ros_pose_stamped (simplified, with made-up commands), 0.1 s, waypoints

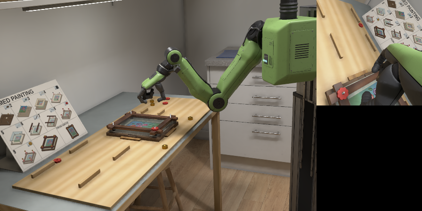R 565 -193 174, -1 -8 -100, 100 -3 -1, 27, tips 16 18 107, 16 76 107, 6 43 74, -10 40 66. Base. Camera 818 1322 648, -17 -94 -30, -98 20 -7
pose: {position: {x: 0.5645, y: -0.1927, z: 0.1741}, orientation: {x: 0.717, y: 0.696, z: -0.031, w: 0.025}}
gripper: {position: 0.0270}
thumb: {thumb_x: 0.0161, thumb_y: 0.0177, thumb_z: 0.1066}
index: {index_x: 0.0162, index_y: 0.0761, index_z: 0.1073}
middle: {middle_x: 0.0061, middle_y: 0.0434, middle_z: 0.0741}
ring: {ring_x: -0.0099, ring_y: 0.0404, ring_z: 0.0657}
base: {forward: 0.0000, left: 0.0000, turn_left: 0.000}

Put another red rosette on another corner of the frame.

pose: {position: {x: 0.5540, y: -0.2496, z: 0.1576}, orientation: {x: 0.798, y: 0.600, z: -0.055, w: -0.011}}
gripper: {position: 0.0273}
thumb: {thumb_x: 0.0160, thumb_y: 0.0173, thumb_z: 0.1067}
index: {index_x: 0.0160, index_y: 0.0761, index_z: 0.1072}
middle: {middle_x: 0.0061, middle_y: 0.0435, middle_z: 0.0731}
ring: {ring_x: -0.0099, ring_y: 0.0406, ring_z: 0.0657}
base: {forward: 0.0000, left: 0.0000, turn_left: -0.001}
